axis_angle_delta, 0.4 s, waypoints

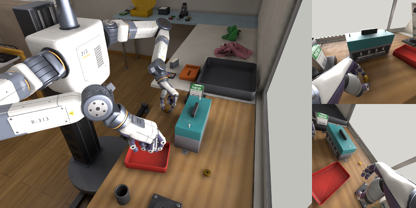R 501 -285 182, 0 0 -100, 88 47 0, 44, tips 15 18 124, 24 76 125, 6 76 125, -10 40 66, -21 39 60. L 438 85 26, -3 -57 -82, -100 5 0, 9, tips 15 -30 124, 15 -65 125, 7 -44 65, -10 -41 58, -21 -40 53. Base. Camera 692 -637 659, -31 72 -62, 93 37 -3

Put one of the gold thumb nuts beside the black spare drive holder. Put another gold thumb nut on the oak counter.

right position: 0.0 0.0 0.0; rotation: 1.00 -0.07 0.03 0.1; gripper: 4.4; thumb: 0.0 0.0 0.0; middle: 0.0 0.0 0.0; ring: 0.0 0.0 0.0; little: 0.0 0.0 0.0
left position: 0.2 1.6 0.4; rotation: 1.00 -0.04 0.01 31.5; gripper: 0.0; thumb: 0.1 -1.3 -0.4; index: 0.2 1.3 -0.4; middle: 0.0 -0.1 -0.3; ring: -0.1 -0.1 -0.1; little: 0.0 -0.1 -0.1
base: 0.0 0.0 0.0
